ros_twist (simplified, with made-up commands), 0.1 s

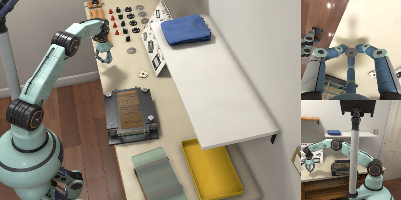R 389 539 77, 0 -1 -100, 100 1 0, 22, tips 0 -19 146, 17 12 147, -15 10 146. Base. Camera 297 -1136 1491, 14 67 -73, 97 -24 -3

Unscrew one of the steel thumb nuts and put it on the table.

twist: {linear: {x: -0.006, y: -0.004, z: -0.148}, angular: {x: 0.04, y: 0.02, z: -0.08}}
gripper: {position: 0.007}
thumb: {thumb_x: 0.000, thumb_y: 0.000, thumb_z: 0.000}
index: {index_x: 0.000, index_y: 0.000, index_z: 0.000}
middle: {middle_x: 0.000, middle_y: 0.000, middle_z: 0.000}
cmd_vel: {linear: {x: 0.000, y: 0.000}, angular: {z: 0.00}}
